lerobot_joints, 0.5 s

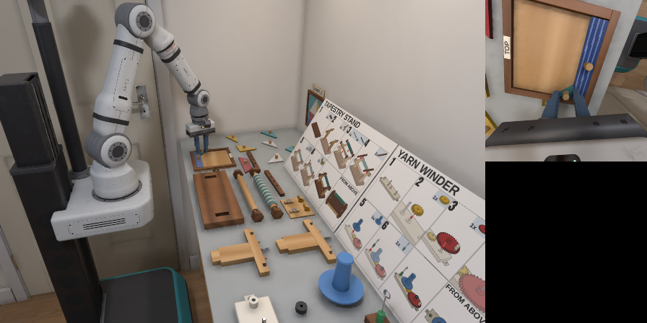R joints -32 19 129 0 32 107, 389 209 25, -1 0 -100, -97 -26 1, 25. Torso joints 425. Base. Camera 217 -1078 638, 23 86 -46, 96 -27 -1
{"j1.pos": -32.5, "j2.pos": 18.7, "j3.pos": 129.5, "j4.pos": 0.0, "j5.pos": 32.2, "j6.pos": 107.4, "grip.pos": 23, "t1.pos": 425.3, "forward.pos": 0.0, "left.pos": 0.0, "turn_left.pos": 0.0}

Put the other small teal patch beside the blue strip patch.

{"j1.pos": -31.0, "j2.pos": 14.8, "j3.pos": 126.5, "j4.pos": -0.4, "j5.pos": 39.2, "j6.pos": 106.3, "grip.pos": 23, "t1.pos": 425.3, "forward.pos": 0.2, "left.pos": 0.0, "turn_left.pos": 0.0}
